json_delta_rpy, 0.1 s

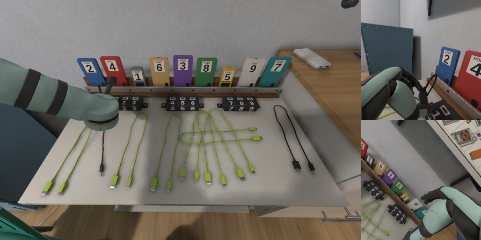R 497 -190 396, 0 0 -100, 100 0 0, 81, tips 13 -10 103, 18 89 104, 3 90 105. L 633 277 81, 78 -3 -63, -10 -99 -7, 5, tips 14 -27 90, 15 -51 92, 5 -38 53. Base. Head 0 33. Camera 239 0 436, 64 0 -77, 0 -100 0

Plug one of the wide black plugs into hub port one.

{"left": {"position": {"x": 5.1, "y": -4.6, "z": -6.0}, "rotation": {"roll": -0.4, "pitch": -0.8, "yaw": 1.0}, "grip": 0.00}}
